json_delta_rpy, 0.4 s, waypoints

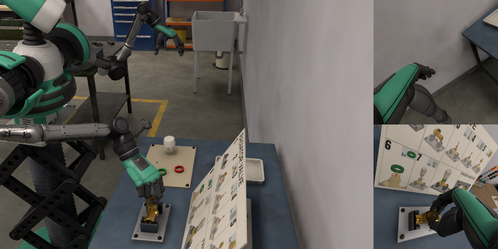R 481 -323 96, 0 1 -100, 84 -54 0, 15, tips 15 32 124, 24 62 125, 6 62 125, -10 40 60, -21 40 54. L 419 423 299, 0 0 -100, -100 0 0, 96, tips 15 12 123, 21 -106 124, 4 -106 125, -13 -107 122, -28 -104 102. Base. Camera 666 -1027 726, -10 87 -48, 99 11 0

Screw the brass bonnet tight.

{"right": {"position": {"x": 1.3, "y": 0.1, "z": -1.9}, "rotation": {"roll": -0.6, "pitch": 0.2, "yaw": -50.5}, "grip": 0.00, "thumb": {"thumb_x": 3.0, "thumb_y": 23.5, "thumb_z": -8.4}, "index": {"index_x": -2.0, "index_y": -11.0, "index_z": -3.9}, "middle": {"middle_x": -0.1, "middle_y": -12.5, "middle_z": -5.0}, "ring": {"ring_x": 0.1, "ring_y": 1.1, "ring_z": -3.3}, "little": {"little_x": -0.2, "little_y": 0.3, "little_z": -2.6}}, "left": {"position": {"x": 0.9, "y": 0.4, "z": -0.3}, "rotation": {"roll": -0.1, "pitch": 0.0, "yaw": 0.0}}, "base": {"forward": -0.1, "left": -0.2, "turn_left": 0.0}}
